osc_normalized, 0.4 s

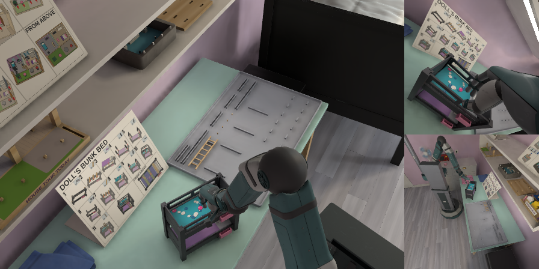R -73 -459 238, -5 -5 -100, -26 -96 6, 17, tips 15 31 124, 23 63 125, 6 63 125. Base. Camera 511 95 1508, -47 -47 -75, -70 72 -1

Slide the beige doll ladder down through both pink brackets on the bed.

[-0.004, 0.005, 0.061, 0.000, 0.000, 0.000, 0.65, 0.000, 0.000, 0.000, 0.000, 0.000, 0.000, 0.000, 0.000, 0.000, 0.000, 0.000, 0.000]
